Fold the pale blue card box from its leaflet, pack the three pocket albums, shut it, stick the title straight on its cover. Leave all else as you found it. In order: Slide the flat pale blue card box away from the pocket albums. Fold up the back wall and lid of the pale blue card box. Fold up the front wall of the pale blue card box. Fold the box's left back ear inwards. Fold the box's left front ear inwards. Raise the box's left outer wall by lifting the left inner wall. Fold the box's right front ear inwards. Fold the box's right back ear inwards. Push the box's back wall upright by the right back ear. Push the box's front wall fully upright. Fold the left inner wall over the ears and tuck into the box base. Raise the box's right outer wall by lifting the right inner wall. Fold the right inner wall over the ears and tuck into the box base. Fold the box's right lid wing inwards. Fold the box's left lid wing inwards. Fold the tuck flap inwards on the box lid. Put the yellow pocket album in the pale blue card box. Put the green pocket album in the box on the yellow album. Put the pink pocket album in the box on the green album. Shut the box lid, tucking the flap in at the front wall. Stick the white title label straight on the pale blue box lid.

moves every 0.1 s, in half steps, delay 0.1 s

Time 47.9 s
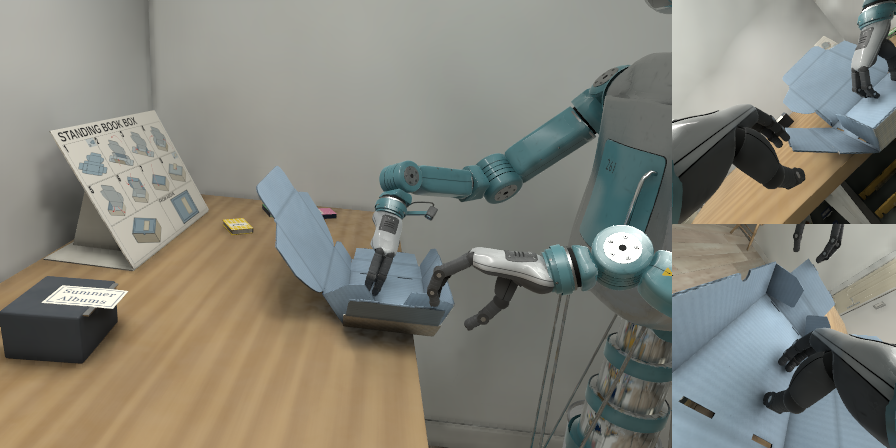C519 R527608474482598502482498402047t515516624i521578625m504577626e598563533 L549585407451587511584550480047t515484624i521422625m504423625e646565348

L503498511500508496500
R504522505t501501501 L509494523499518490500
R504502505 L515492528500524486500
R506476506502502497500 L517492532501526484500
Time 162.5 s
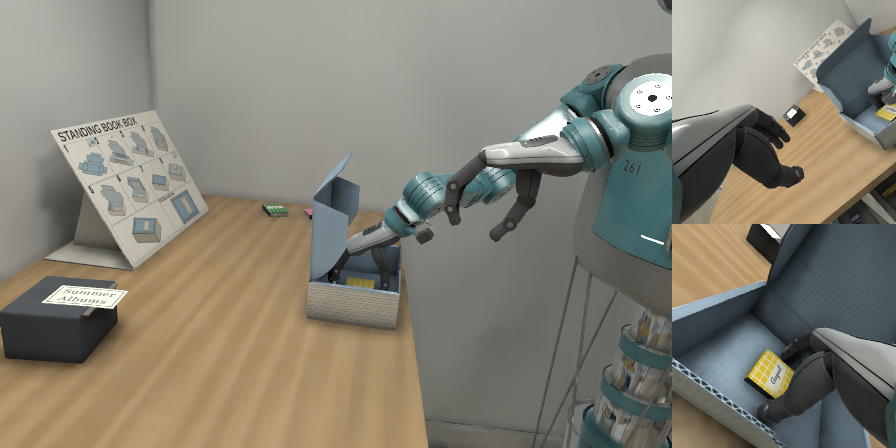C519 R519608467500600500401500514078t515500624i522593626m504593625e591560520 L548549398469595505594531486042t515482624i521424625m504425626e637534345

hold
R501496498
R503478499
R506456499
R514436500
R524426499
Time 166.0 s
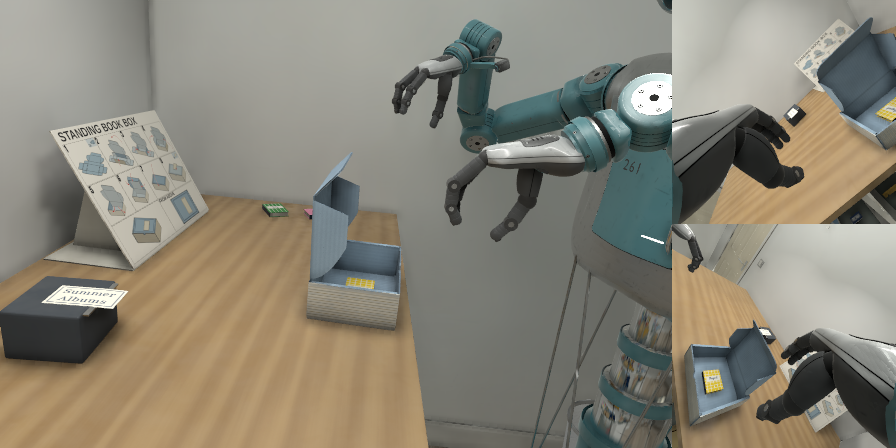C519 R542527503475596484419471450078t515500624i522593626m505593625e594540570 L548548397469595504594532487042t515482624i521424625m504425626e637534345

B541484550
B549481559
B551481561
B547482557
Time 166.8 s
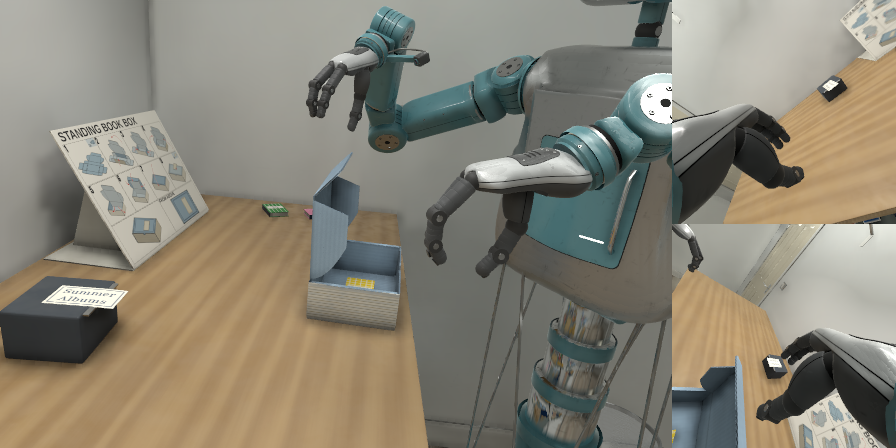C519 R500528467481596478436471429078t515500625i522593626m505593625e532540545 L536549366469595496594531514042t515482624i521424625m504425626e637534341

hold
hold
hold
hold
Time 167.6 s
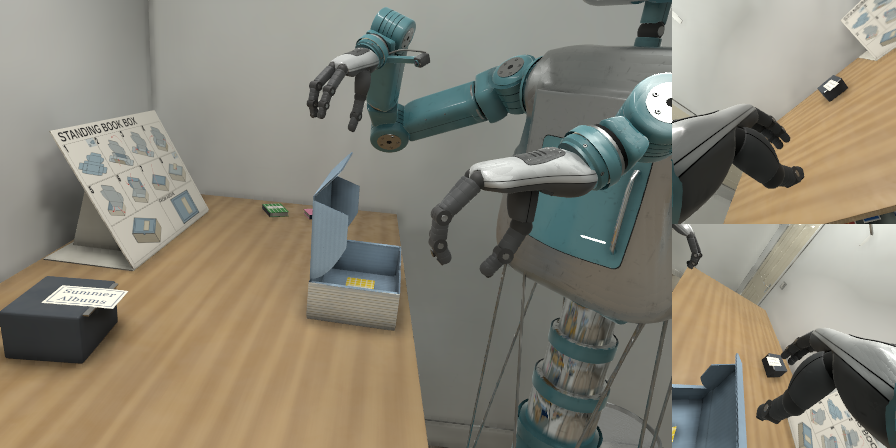C519 R500530473481596481434473430078t515500625i522593626m505593625e536540550 L537549367469595496594531514042t515482624i521424625m504425626e637534341

R475544577509510501500
R474546583510510499500
R474546583512510500500e551512551
R472546582512510500500e549520538
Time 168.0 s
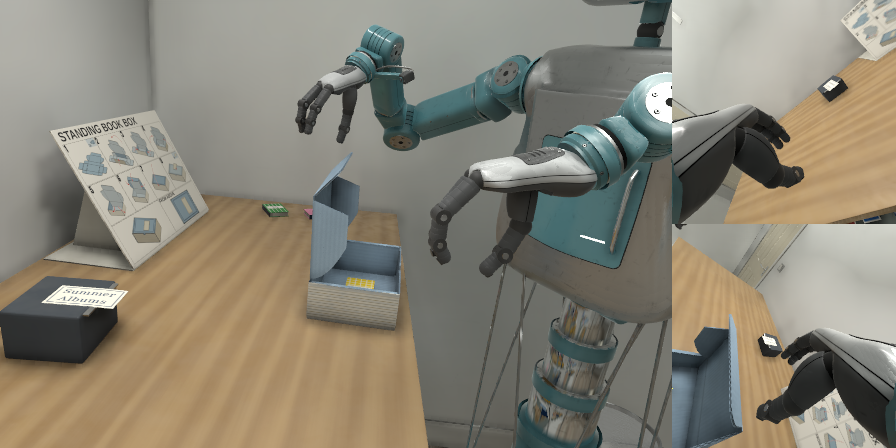C519 R495538488480597488430477432078t515500625i522593626m505593625e544541561 L537549367469595496594531514042t515482624i521424625m504425626e637534341

R472548582512510500500
R472546582512512500500
R474546583512512500500
R474546583512510500500
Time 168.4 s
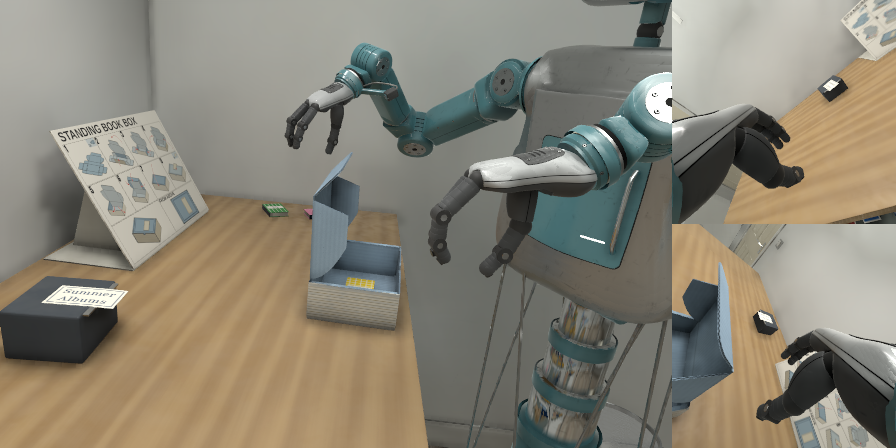C519 R490548506479598497425482436078t515500625i522593626m505593625e554546568 L537549367469595496594531514042t515482624i521424625m504425626e637534341

R473548580512510500500
R473546580512510500500
R472546582512510500500
R472546582512512500500
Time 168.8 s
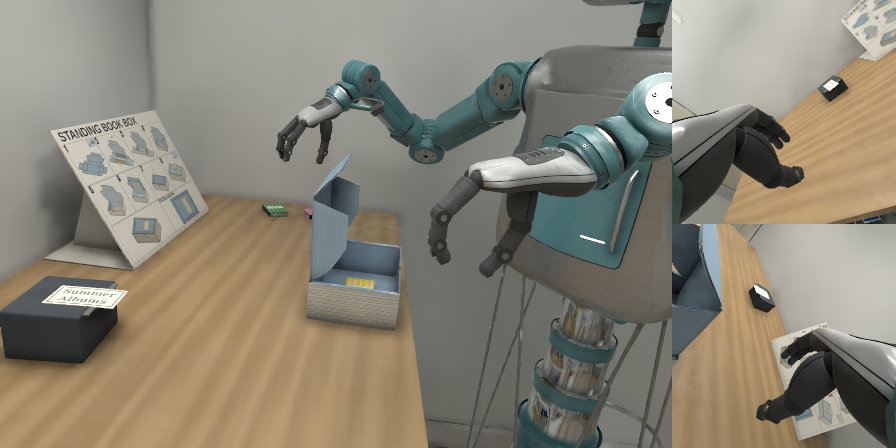C519 R484558524479598506421486441078t515500625i522593626m505593625e562550570 L537549367469595496594531514042t515482624i521424625m504425626e637534341

R473546580512512500500
R474546583512510500500
R474546583512510500500
R472546582511510502500
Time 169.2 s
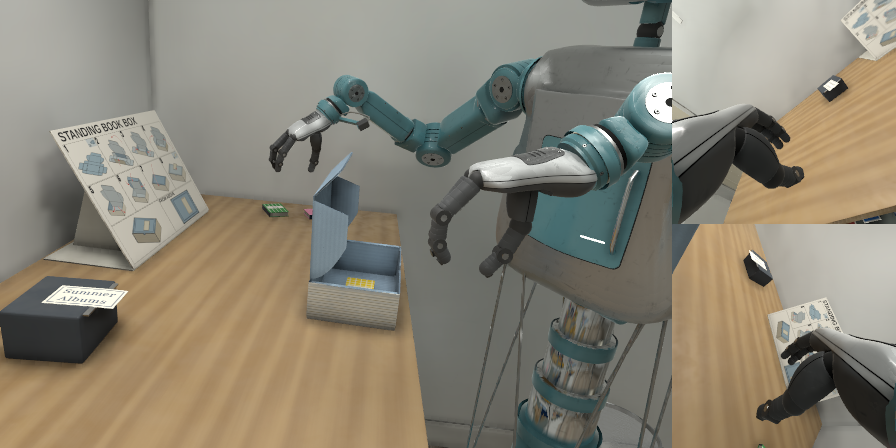C519 R478568542480597515416491446078t515500625i522593626m505593625e568552571 L537549367469595496594531514042t515482624i521424625m504425626e637534341

R473546580511510502500
R473548580512510500500
R472546582512512500500
R472546582512510500500
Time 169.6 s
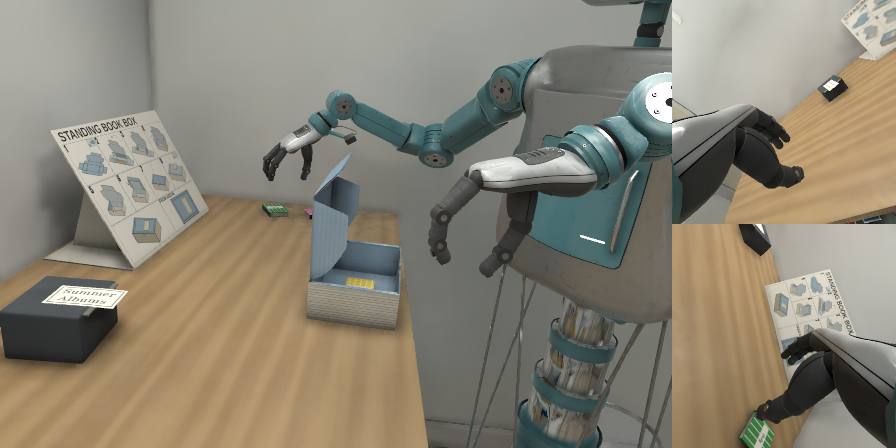C519 R473578559481595524413495452078t515500625i522593626m505593625e570553572 L537549367469595496594531514042t515482624i521424625m504425626e637534341

R472546582511510502500
R472546582511510502500
R474546578512510500500
R476540568512510500500
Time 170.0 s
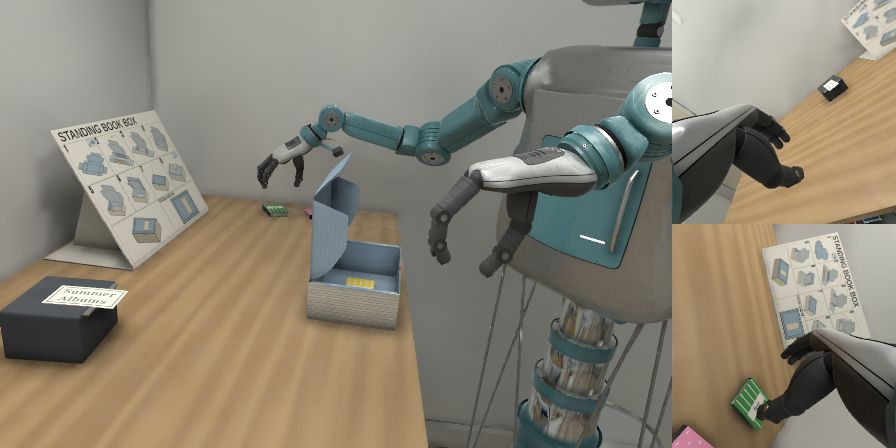C519 R467588577483593532409498458078t515500625i522593626m505593625e567551572 L537549367469595496594531514042t515482624i521424625m504425626e637534341

R480530554509508501500
R490516531
hold
R500500500
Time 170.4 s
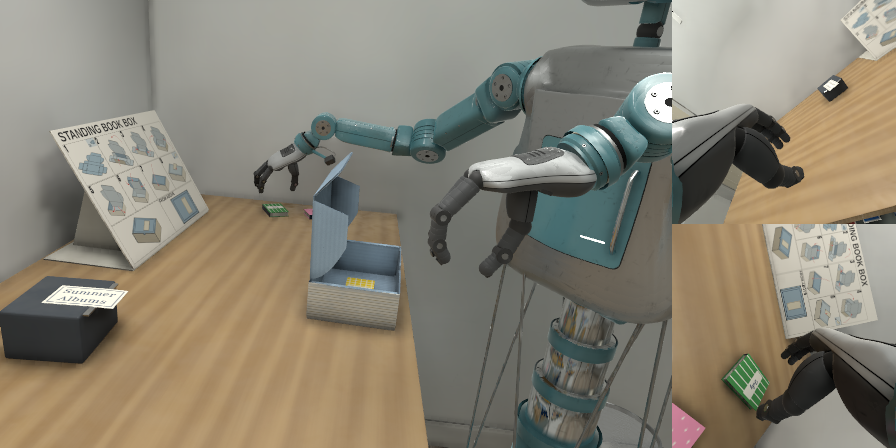C519 R464593587485591538407500462078t515500625i522593626m505593625e564550571 L537549367469595496594531514042t515482624i521424625m504425626e637534341

hold
R500504500
R500518504
R499536509
R499548509
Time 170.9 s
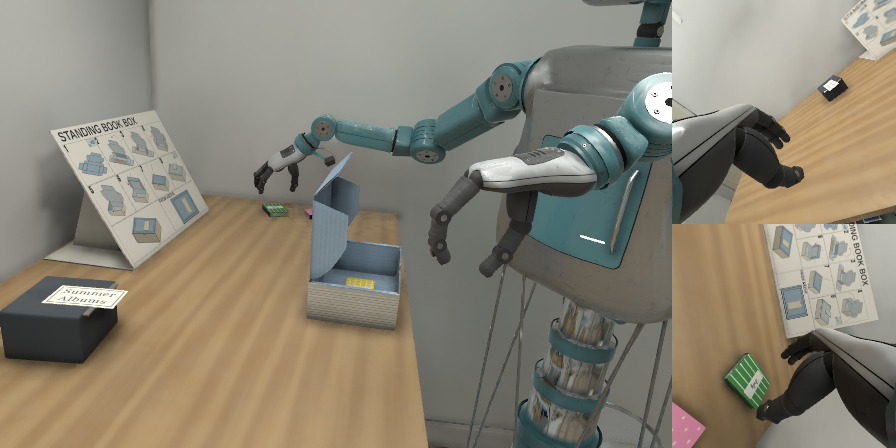C519 R464595588485591538407500462078t515500625i522593626m505593625e564550571 L537549367469595496594531514042t515482624i521424625m504425626e637534341

R498552506
R498548503
R499540502
R500526500
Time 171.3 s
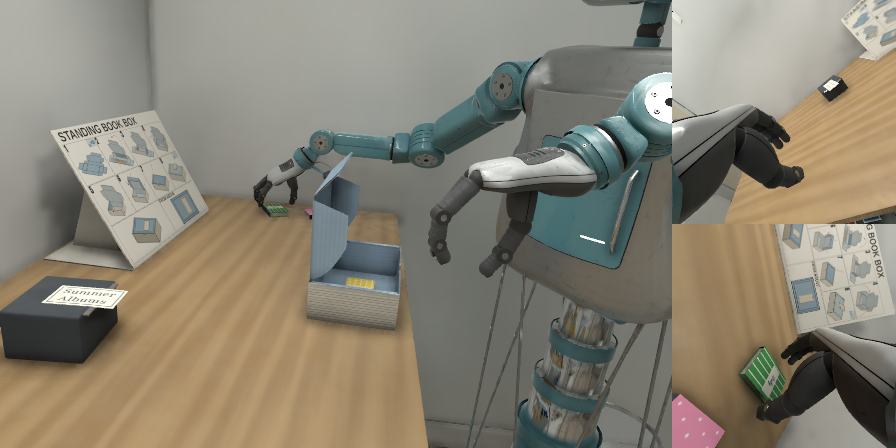C519 R464605589485591538407500462078t515500625i522593626m505593625e562553568 L537549367469595496594531514042t515482624i521424625m504425626e637534341

hold
hold
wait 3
R502498501
hold
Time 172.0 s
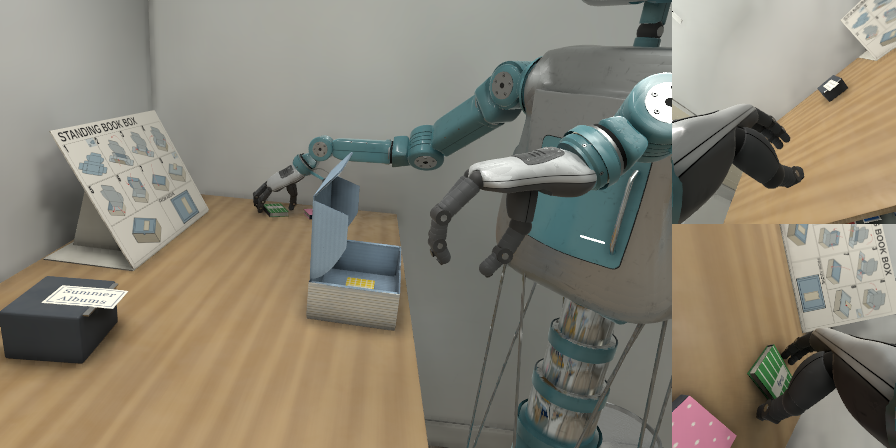C519 R464608589485591538407500462078t515500625i522593626m505593625e562554567 L537549367469595496594531514042t515482624i521424625m504425626e637534341

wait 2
Rt500505500i500496500m500495500
hold
Ri500496500m500495500
Rt500504500i500496500m500495500
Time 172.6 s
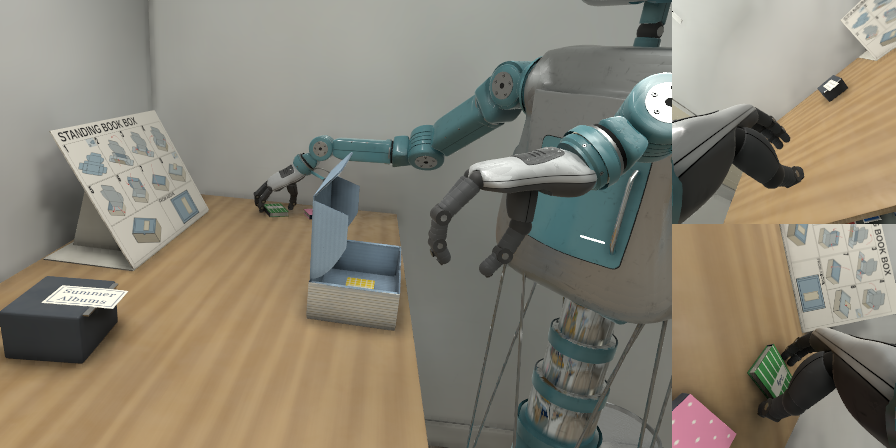C519 R464608589485591538407500462070t515504625i521590626m505589625e562554567 L537549367469595496594531514042t515482624i521424625m504425626e637534341

Rt500504500i500496500m500495500
Rt500504500i500496500m500495500
Rt500504500i500496500m500495500
Rt500504500i500495500m500495500
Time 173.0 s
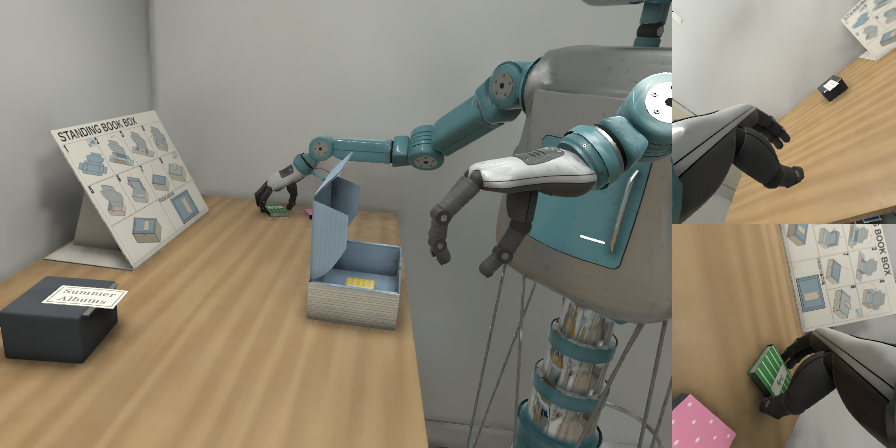C519 R464608589485591538407500462061t515508625i521585626m505583625e562554567 L537549367469595496594531514042t515482624i521424625m504425626e637534341

Rt500504500m500495500
Rt500504500i500495500m500495500
Rt500499500i500495500m499500500
Ri500495500
Rt500503500i500499500m500499500
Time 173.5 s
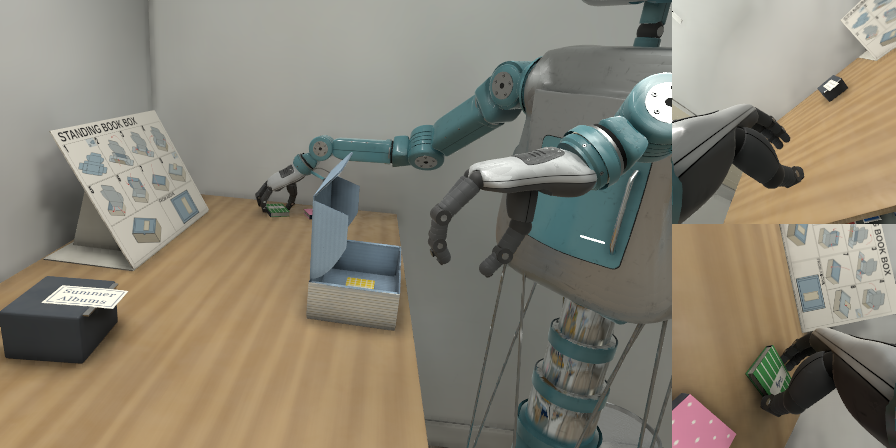C519 R464608589485591538407500462053t516511625i521579626m504579626e562554567 L537549367469595496594531514042t515482624i521424625m504425626e637534341

Rt500511499i499496499m500496499
Rt501518498i499493499m500494499
Rt501517498i499491499
Rt501517498i500489499m500493499
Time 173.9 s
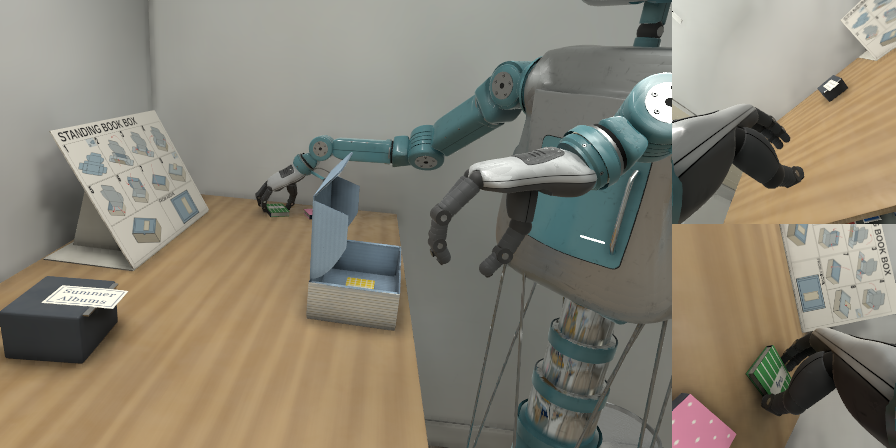C519 R464608589485591538407500462051t516513624i521579625m504578625e562554567 L537549367469595496594531514042t515482624i521424625m504425626e637534341

Ri500488498
hold
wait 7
R500492500
R500476500
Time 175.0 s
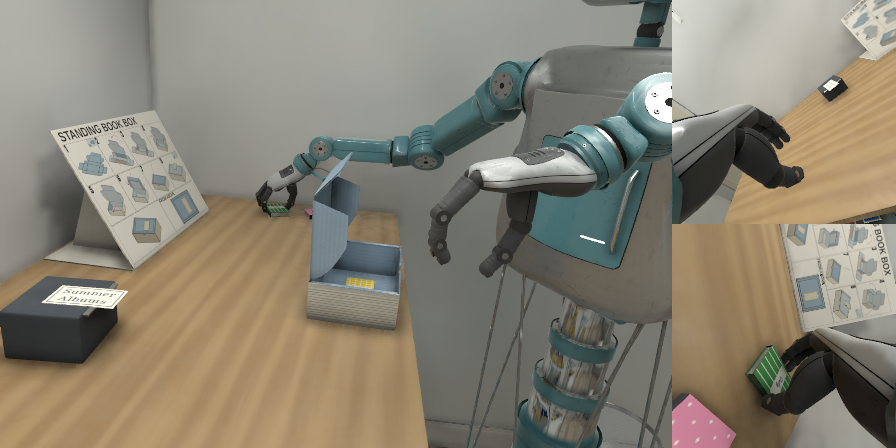C519 R464608589484591538407500462050t516512624i521578625m504578625e562554567 L537549367469595496594531514042t515482624i521424625m504425626e637534341

R500462500
R500458500
R500468500
R500482500
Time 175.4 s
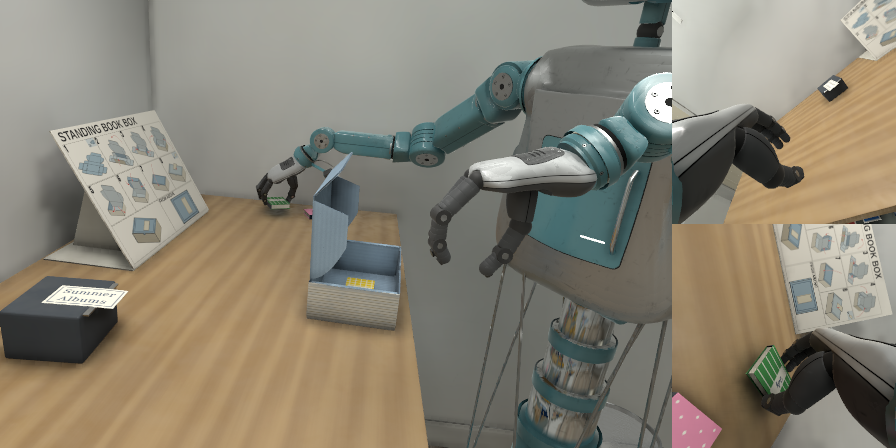C519 R464601589485591538407500462050t516512624i521578625m504577625e563552569 L537549367469595496594531514042t515482624i521424625m504425626e637534341

R500496500
hold
hold
R513494475496498500500
R528486449491496499500
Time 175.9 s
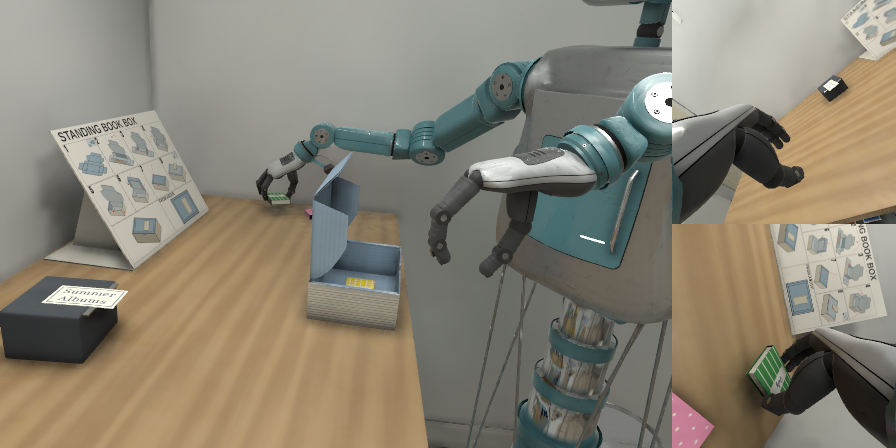C519 R464599589485591538407500462050t516512624i521578625m504577625e563551570 L537549367469595496594531514042t515482624i521424625m504425626e637534341

R539480427488494497500
R544478419484492495500
R545478413484490495500
R547478411484492495500
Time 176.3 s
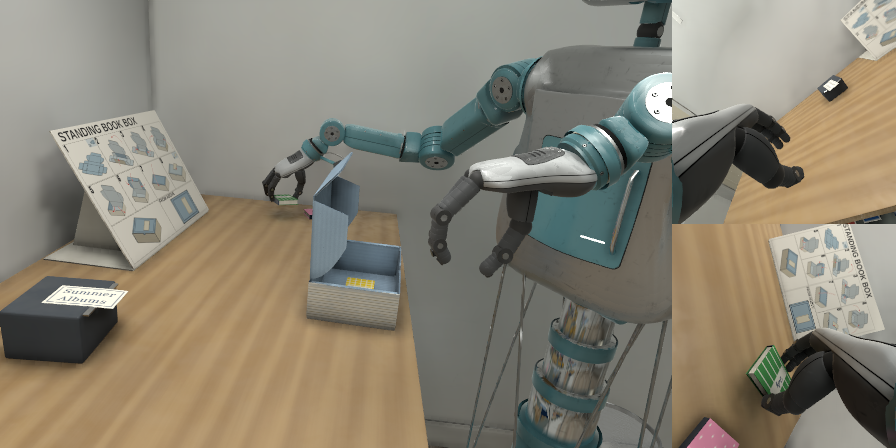C519 R471596575485594529409498458050t516512624i521578625m504577625e571554571 L537549367469595496594531514042t515482624i521424625m504425626e637534341

R547478411484492495500t500517498i500490499
R545478413484492495500
R545478413483492497500
R547476411482492495500e518520486
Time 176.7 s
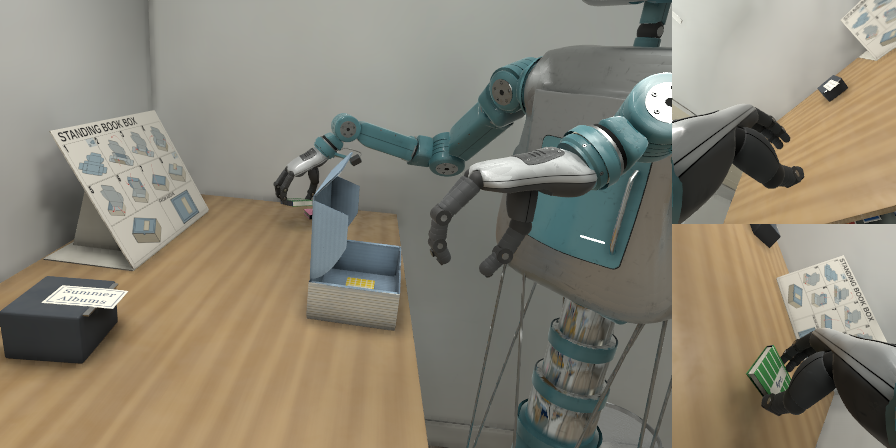C519 R481591556486597518412496453050t515513624i522578626m504577625e577558570 L537549367469595496594531514042t515482624i521424625m504425626e637534341

R547478411483492494500
R544478412484490495500i499488498
R544478412484490495500
R544478415484492495500
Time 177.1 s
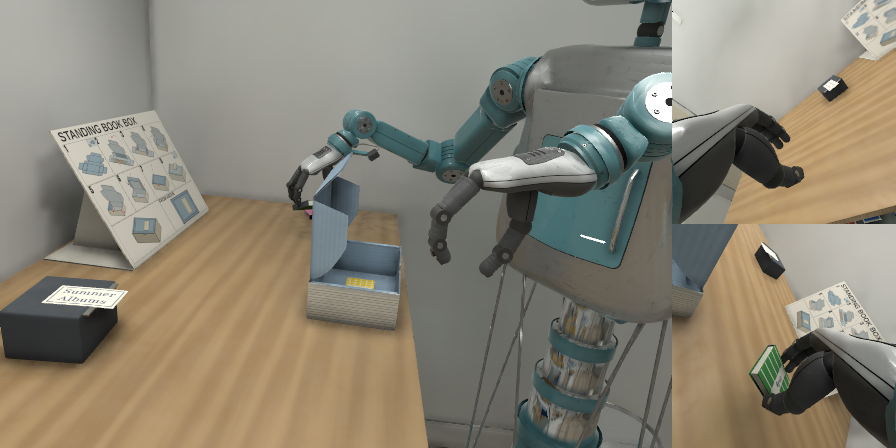C519 R491586537488599506414493449049t515513624i522579626m504576625e581562568 L537549367469595495594531514042t515482624i521424625m504425626e637533342

R540480426486494496500
R531484439488494497500
R517492466
hold
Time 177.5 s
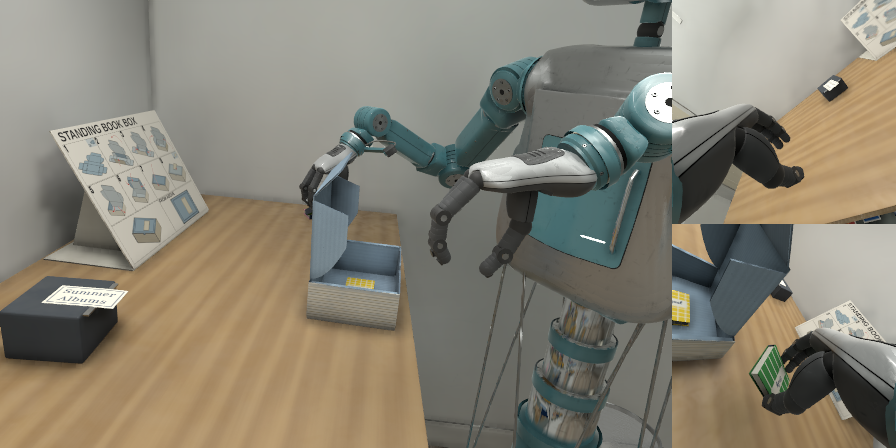C519 R499582520491599496417490445049t515513624i522579626m504576625e582564565 L537549367469595496594531514042t515482624i521424625m504425626e637533342

R501500498
R500500500
B499501499
B492504490
B479511474
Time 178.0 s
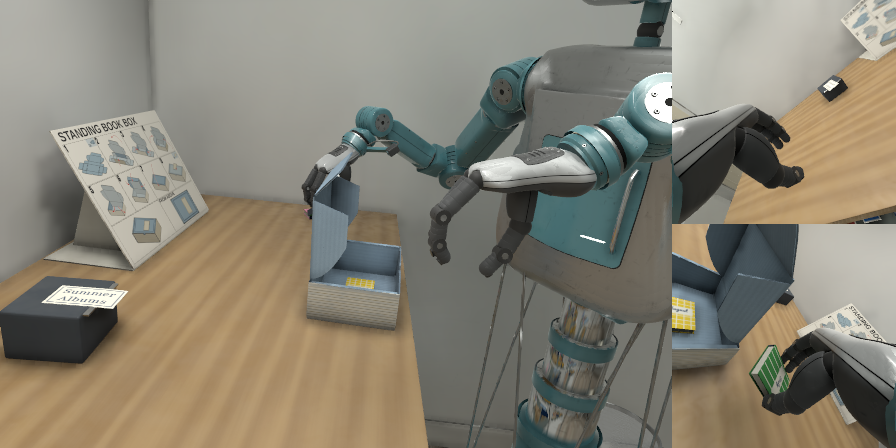C519 R500582519491599495417490445049t515513624i522579626m504576625e582564565 L537549367469595496594531514042t515482624i521424625m504425626e637533341

B466518456
B457524444
B453527439
B454526440
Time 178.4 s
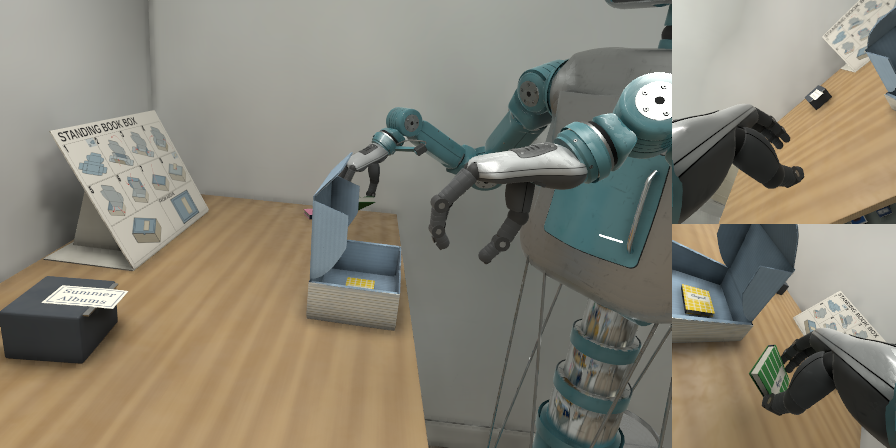C519 R526582537490599496410489457049t515513624i522579626m504576625e620564572 L541549382469595500595531500042t515482624i521424625m504425626e637533342

Rt502517498m501496499 B460523447
B470517461
B484509479
hold
